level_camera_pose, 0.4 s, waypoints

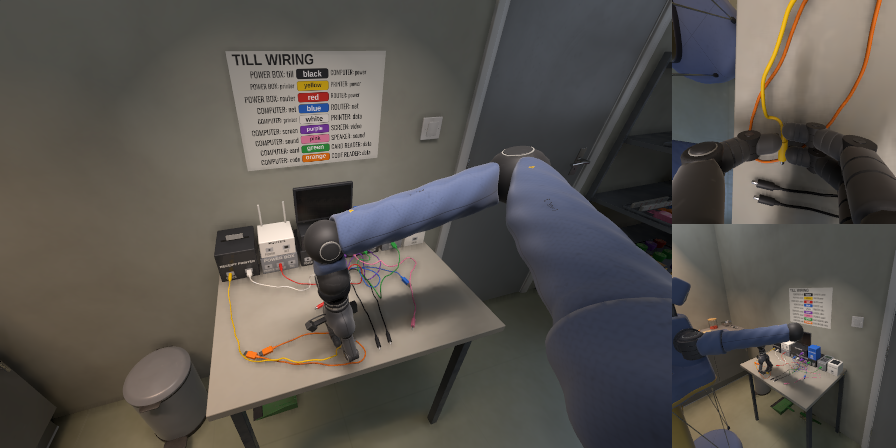R 19 683 451, 11 99 4, -39 1 92, 2, tips 0 -14 159, 15 7 160, -15 13 161. Base. Head -17 32. Camera 1501, 0 54 84, 100 0 0
R505671363511599504461501592002t500500500i500500500m500500500 B500500500 E500500

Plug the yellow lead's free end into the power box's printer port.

R494657359510599506443501582000t500511493i500491495m500490495
